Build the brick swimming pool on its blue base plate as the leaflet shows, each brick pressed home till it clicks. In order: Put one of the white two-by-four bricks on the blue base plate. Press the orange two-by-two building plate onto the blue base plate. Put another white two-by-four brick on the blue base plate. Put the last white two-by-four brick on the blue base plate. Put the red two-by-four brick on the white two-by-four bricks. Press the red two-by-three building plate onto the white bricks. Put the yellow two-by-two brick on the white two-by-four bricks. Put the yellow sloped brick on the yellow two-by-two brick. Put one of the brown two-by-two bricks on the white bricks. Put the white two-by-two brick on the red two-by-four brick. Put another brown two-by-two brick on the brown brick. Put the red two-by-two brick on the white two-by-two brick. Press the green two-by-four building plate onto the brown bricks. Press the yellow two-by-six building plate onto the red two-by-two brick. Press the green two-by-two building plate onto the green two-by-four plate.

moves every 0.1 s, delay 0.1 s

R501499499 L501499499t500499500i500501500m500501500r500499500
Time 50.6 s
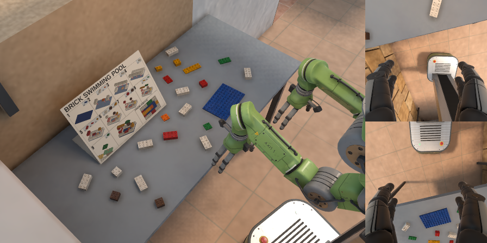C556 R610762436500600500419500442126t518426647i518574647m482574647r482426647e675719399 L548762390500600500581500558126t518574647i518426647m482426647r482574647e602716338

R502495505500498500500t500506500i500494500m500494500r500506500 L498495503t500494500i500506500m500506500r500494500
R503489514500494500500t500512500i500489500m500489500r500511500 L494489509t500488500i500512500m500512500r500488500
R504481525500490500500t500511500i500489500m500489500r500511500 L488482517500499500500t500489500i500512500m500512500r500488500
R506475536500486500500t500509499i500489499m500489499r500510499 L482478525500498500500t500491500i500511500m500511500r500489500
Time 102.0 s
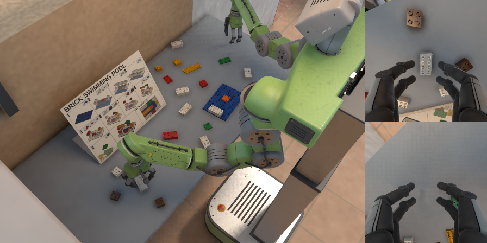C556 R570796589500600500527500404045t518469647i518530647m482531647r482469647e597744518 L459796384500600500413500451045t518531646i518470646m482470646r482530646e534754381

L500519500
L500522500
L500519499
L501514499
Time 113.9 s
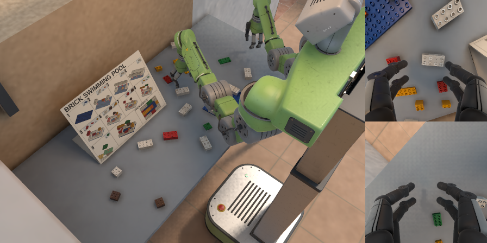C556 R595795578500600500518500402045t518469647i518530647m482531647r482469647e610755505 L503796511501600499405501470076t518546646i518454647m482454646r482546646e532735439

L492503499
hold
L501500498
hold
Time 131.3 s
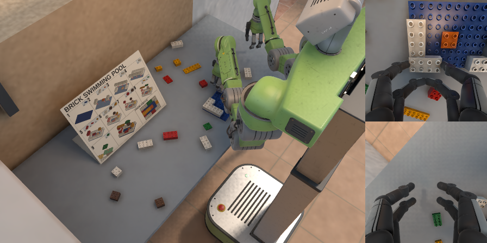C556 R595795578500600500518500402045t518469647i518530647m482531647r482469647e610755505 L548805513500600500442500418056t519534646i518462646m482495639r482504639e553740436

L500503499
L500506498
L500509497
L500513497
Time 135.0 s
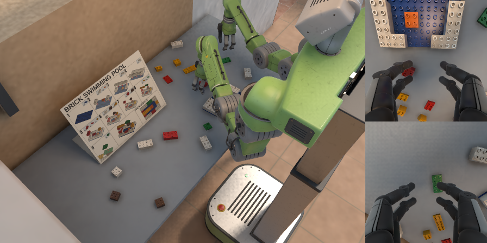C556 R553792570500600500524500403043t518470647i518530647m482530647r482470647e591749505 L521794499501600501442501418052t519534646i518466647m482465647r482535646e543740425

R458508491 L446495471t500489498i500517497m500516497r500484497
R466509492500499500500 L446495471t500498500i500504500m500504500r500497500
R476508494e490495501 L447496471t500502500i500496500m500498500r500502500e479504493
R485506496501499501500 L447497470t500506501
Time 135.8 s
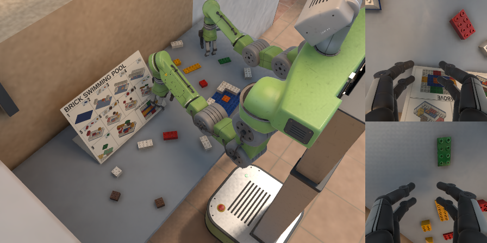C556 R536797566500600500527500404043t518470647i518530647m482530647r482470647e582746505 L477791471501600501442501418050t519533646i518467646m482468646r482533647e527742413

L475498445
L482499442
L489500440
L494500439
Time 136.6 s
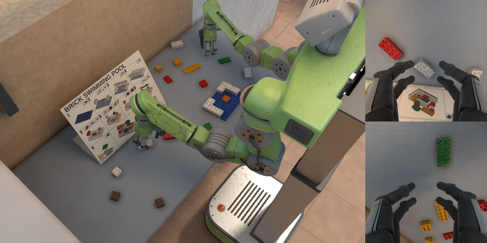C556 R536797566500600500527500404043t518470647i518530647m482530647r482470647e582746505 L466791419500600501442501418050t519533646i518467646m482467646r482533647e535748389

L498505439
L498506441
L498506448
L498505457
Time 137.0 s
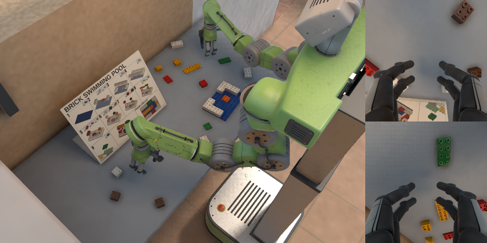C556 R536797566500600500527500404043t518470647i518530647m482530647r482470647e582746506 L465794394500600501442501418050t519533646i518467646m482467646r482533647e538751383

L498503468
L499502479
L500501490
L501500497
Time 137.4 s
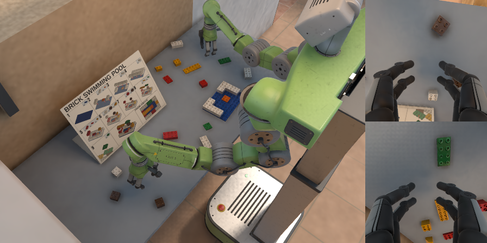C556 R536797566500600500527500404043t518470647i518530647m482530647r482470647e582746506 L464795384500600501442501418050t519533646i518467646m482467646r482533647e538752381

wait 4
L501500500
hold
hold
hold
B503500500
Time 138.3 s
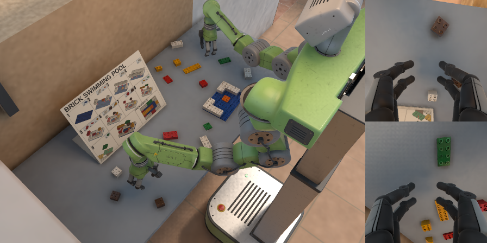C556 R536797566500600500527500404043t518470647i518530647m482530647r482470647e582746505 L464795384500600500442500418050t519533646i518467646m482467646r482533647e538752381

B512500500
L500500501 B524500500
B534501500
B542501500
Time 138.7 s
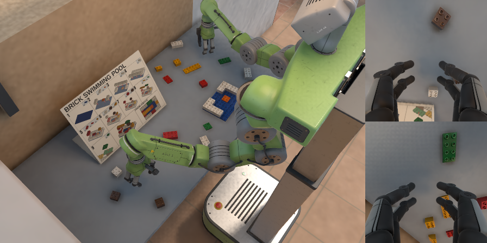C556 R529796572500600501527501404043t518470647i518530647m482530647r482470647e575745512 L457795389500600501442500418050t519533646i518467646m482467646r482533647e531752387

B547501500
B547501500
B542501499
B535500499
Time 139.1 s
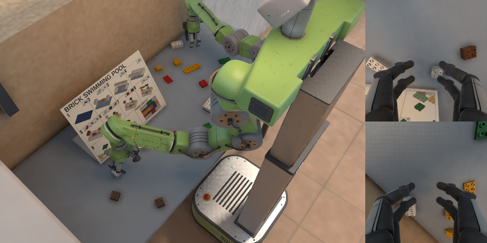C556 R512798585500600500527500404043t518470647i518530647m482530647r482470647e560746524 L440796403501600500442500418050t519533646i518467646m482467646r482533647e516752400

B525500500
B512500500
hold
hold
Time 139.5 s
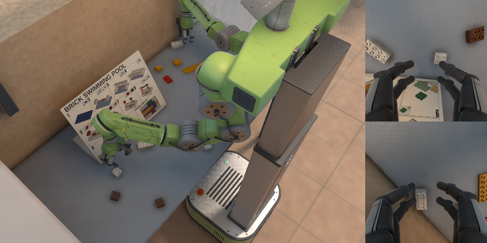C556 R508797590500600500527500404043t518470647i518530647m482530647r482470647e555746528 L436795408500600500442500418050t519533646i518467646m482467646r482533647e511752404

hold
hold
hold
hold
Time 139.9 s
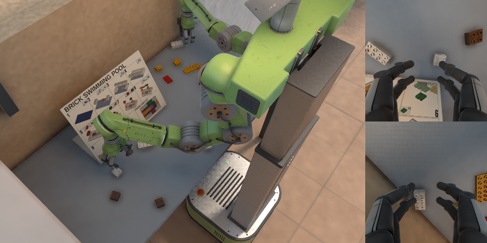C556 R508797589500600500526500404043t518470647i518530647m482530647r482470647e555745528 L436795407500600500442500418050t519533646i518467646m482467646r482533647e510752404

hold
hold
hold
R501500500
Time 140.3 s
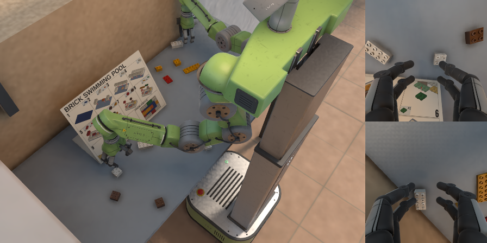C556 R508797589500600500527500404043t518470647i518530647m482530647r482470647e555746528 L436795407500600500442500418050t519533646i518467646m482467646r482533647e510752404

R499504503502500503500
R497507505503500506500
R497508506504500507500
R498509506504500507500
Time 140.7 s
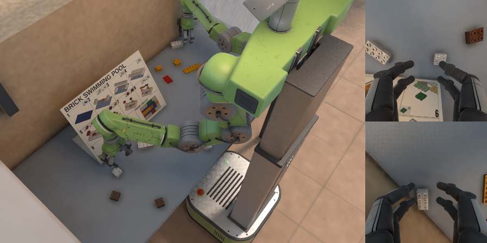C556 R507800592493600504526506404043t518470647i518530647m482530647r482470647e557748528 L436795407500600500442500418050t519533646i518467646m482467646r482533647e510752404

R498515504
R498520502
R498516501
R499509500
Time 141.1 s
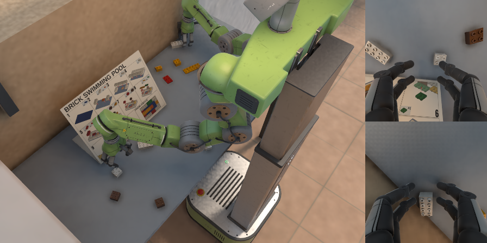C556 R506807593490599505526508404043t518470647i518530647m482530647r482470647e557750527 L436795407500600500442500418050t519533646i518467646m482467646r482533647e510752404

hold
hold
R501500499t500503500i500497500m500497500r500503500
Rt500508500i500492500m500491500r500509500
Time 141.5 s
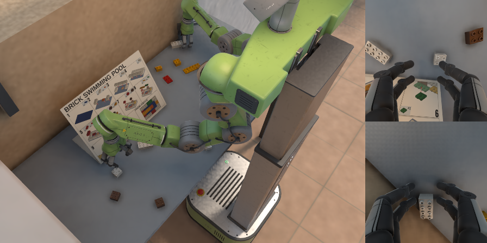C556 R505808593490599506526508404042t518471647i518529647m482529647r482471647e557750527 L436795407500600500442500418050t519533646i518467646m482467646r482533647e510752404

Rt500512500i500488500m500487500r500513500
Rt500512500i500488500m500488500r500512500
Rt500502499i500497499m500496498r500504498
Rt500503498i500494497m500489496r500510496
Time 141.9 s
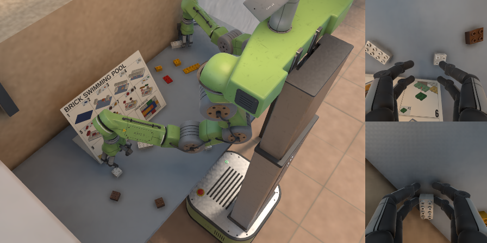C556 R505808593490599506526508404018t518483646i518518646m482522648r482478648e558751527 L436795407500600500442500418050t519533646i518467646m482467646r482533647e510752404

Rt500507496i500488494m500482492r500518492
Rt500511495i500484493m500478491r500522491
Ri500488495
Rt500503499i500495498
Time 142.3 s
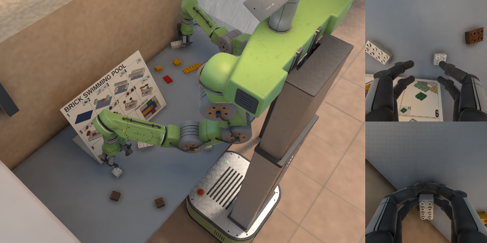C556 R505808593490599506526508404000t518491642i518505640m482521646r482479646e558751527 L436795407500600500442500418050t519533646i518467646m482467646r482533647e510752404

hold
Rt500494502i500507503m500488496r500511496
Rt500493502i500510504m500491497r500508497
Rt500499500i500502501m500483494r500516494
Rt500505498i500493497m500479492r500521492
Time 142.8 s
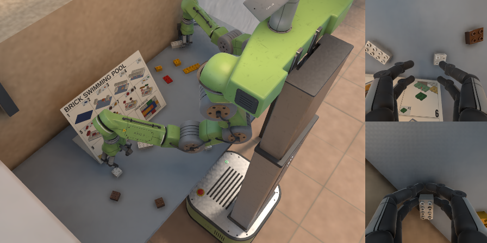C556 R505808593490599506526508404009t518486644i518511643m482521646r482478646e558751527 L436795407500600500442500418050t519533646i518467646m482467646r482533647e510752404

hold
hold
Ri500498500
Ri500499500
hold
Ri500499499
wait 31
R504499497
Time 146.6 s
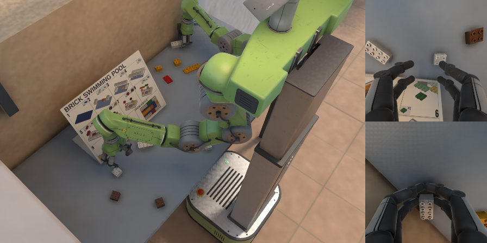C556 R505808593490599506526508404000t518491642i518505640m482521646r482479646e558751527 L436795407500600500442500418050t519533646i518467646m482467646r482533647e510752404

R508498494
R513499489
R516499487
R517500486
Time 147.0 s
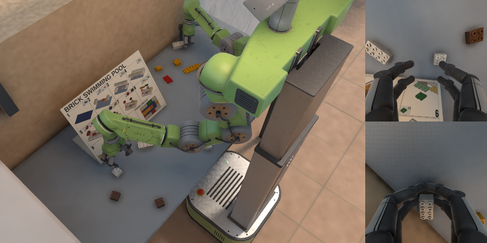C556 R509808590490599506526509404000t518491642i518505640m482521646r482479646e562755523 L436795407500600500442500418050t519533646i518467646m482467646r482533647e510752404

R516499486
R513500489
R509501493
R504500496t500496502i500505502m500486495r500513496
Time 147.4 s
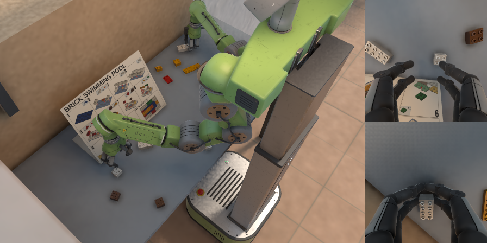C556 R515808585489599506526509404000t518491642i518505640m482521646r482479646e566759518 L436795407500600500442500418050t519533646i518467646m482467646r482533647e510752404

Rt500486504i500517505m500499499r500501499
Rt500480504i500524506m500508500r500492501
R501500499t500483503i500521504m500509500r500490501
Ri500513502m500510500r500490501
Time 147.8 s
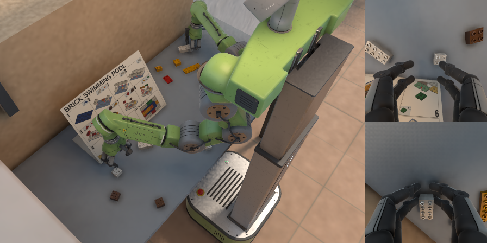C556 R516808584490599506526508404030t518475646i518522646m482525646r482475646e566759518 L436795407500600500442500418050t519533646i518467646m482467646r482533647e510752404

Rm500505500r500495500
Ri500504501m500501500r500499500
hold
Ri500504501
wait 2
R501494500i500504501
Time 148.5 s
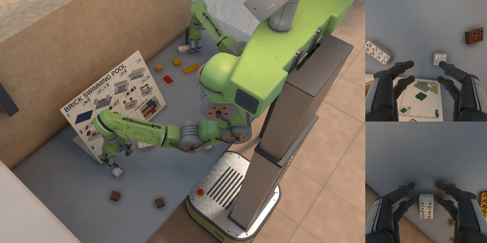C556 R516808584490599506526508404044t518470647i518529646m482531646r482469647e566759518 L436795407500600500442500418050t519533646i518467646m482467646r482533647e510752404

R501488500
R501483500i500501500
R498480499i500499499
R487479496497500495500i500498499
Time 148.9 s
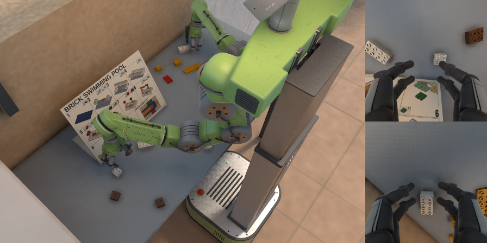C556 R516803584490599506526509404047t518470647i518532647m482531646r482469647e565757519 L436795407500600500442500418050t519533646i518467646m482467646r482533647e510752404

R475482494494500490500
R476489494495500492500
R483495495
R493498497
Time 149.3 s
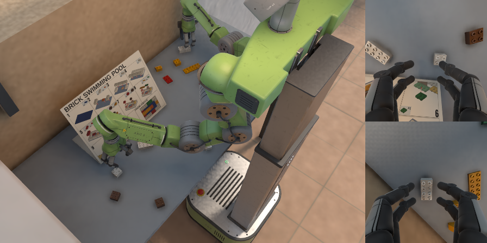C556 R507797582500600500526500404045t518470647i518531646m482531646r482469647e555748524 L436795407500600500442500418050t519533646i518467646m482467646r482533647e510752404

hold
hold
hold
hold
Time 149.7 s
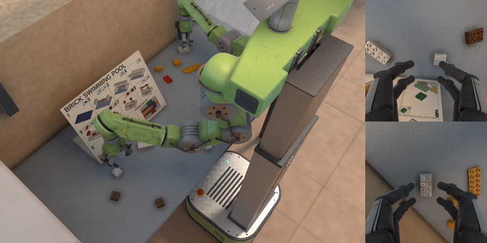C556 R506796582499600500526500404045t518470647i518531646m482531646r482469647e555748524 L436795407500600500442500418050t519533646i518467646m482467646r482533647e510752404

hold
hold
R501499500
hold
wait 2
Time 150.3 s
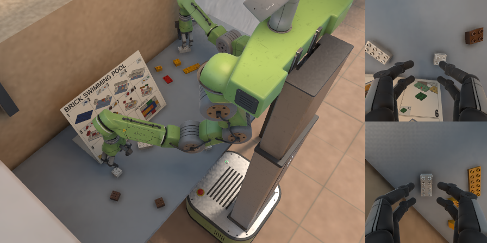C556 R506796582500600500526500404045t518470647i518531646m482531646r482469647e555748524 L436795407500600500442500418050t519533646i518467646m482467646r482533647e510752404

R500509499500501499500
R500519499500502499500
R501521499
R501518500
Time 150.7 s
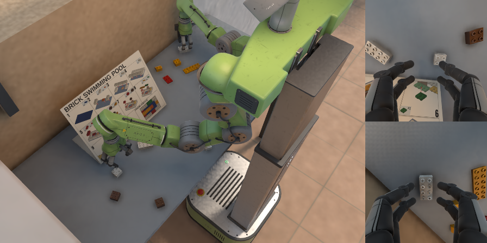C556 R506803582501600499525499403045t518469647i518531646m482531646r482469647e555750523 L436795407500600500442500418050t519533646i518467646m482467646r482533647e510752404

R501513499
R501508499
R501504499
hold
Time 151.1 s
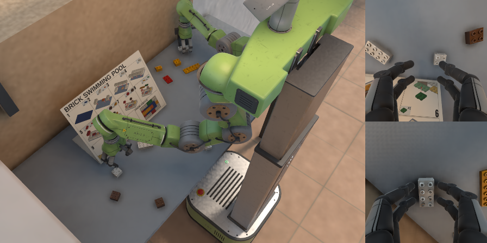C556 R506807582501600500525500403045t518469647i518531646m482531646r482469647e555751523 L436795407500600500442500418050t519533646i518467646m482467646r482533647e510752404

hold
Rt500503500i500498500m500498500r500503500
Rt500508500i500492500m500492500r500508500
Rt500506500i500495500m500495500r500505500
Rt500505499i500493499m500493499r500507499
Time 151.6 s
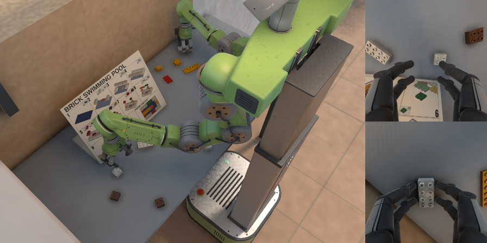C556 R506807582500600500525500403034t518476647i518526646m482526646r482475647e555751523 L436795407500600500442500418050t519533646i518467646m482467646r482533647e510752404

Rt500502500i500499500m500499500r500502500
Rt500505500i500496500m500496500r500505500
hold
Rt500499500i500496500m500496500r500504500
Rt500504498i500494498m500494498r500506498
Rt500510496i500486495m500486495r500514495
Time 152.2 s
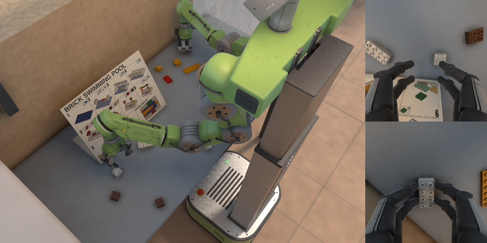C556 R506807582500600500525500403030t518478647i518523647m482523647r482478647e555751523 L436795407500600500442500418050t519533646i518467646m482467646r482533647e510752404

Rt500517494i500480492m500479492r500522491
Ri500480493
Rt500515495
Rt500514495
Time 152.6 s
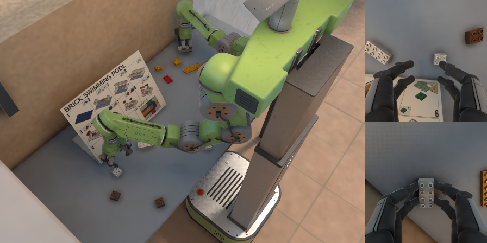C556 R506808582500600500525500403026t518480646i518522646m482522646r482480646e555751523 L436795407500600500442500418050t519533646i518467646m482467646r482533647e510752404

hold
hold
R501493500
R501486500
R501480499
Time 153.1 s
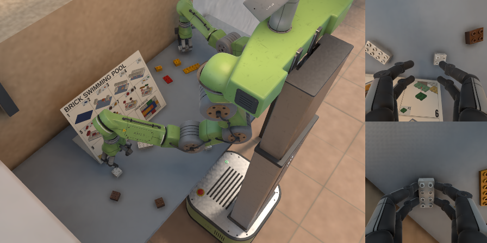C556 R506805582500600500525500403026t518480646i518522646m482522646r482480646e555750523 L436795407500600500442500418050t519533646i518467646m482467646r482533647e510752404

R499477496500499501500
R492476483500491500500
R485477468500482500500
R480482459500477500500
